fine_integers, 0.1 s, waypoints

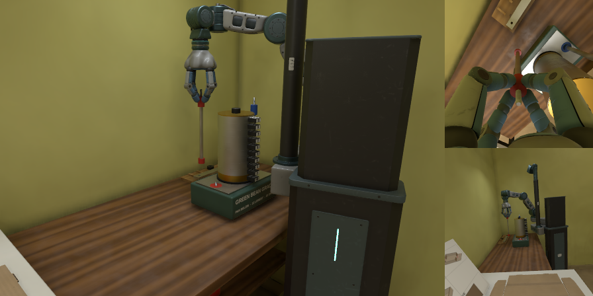R 44 508 363, 0 0 -100, -41 -91 0, 18, tips 0 -20 156, 19 0 157, 0 17 158, -18 0 157. Base. Camera -922 -41 478, 87 42 -26, 43 -90 0
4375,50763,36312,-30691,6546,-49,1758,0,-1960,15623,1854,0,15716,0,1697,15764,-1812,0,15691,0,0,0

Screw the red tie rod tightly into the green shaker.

-5101,45511,37484,-31282,-3096,-3,337,0,24,14534,-1243,0,13687,0,-1514,13622,1180,0,13765,18,0,3
